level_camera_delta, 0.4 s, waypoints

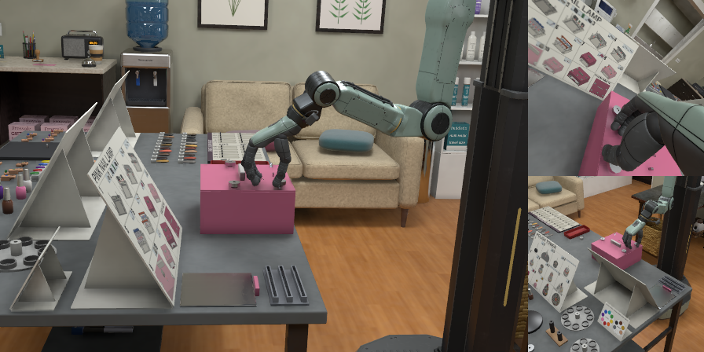R 23 435 1505, 0 100 0, -98 0 18, 32, tips 24 32 148, 27 83 150, 5 83 150, -16 83 145. Base. Camera 577, 1 27 96, 100 -4 0

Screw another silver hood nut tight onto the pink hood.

R491500514500500500496t493503500i500500500m500500500r500499500 B500500500
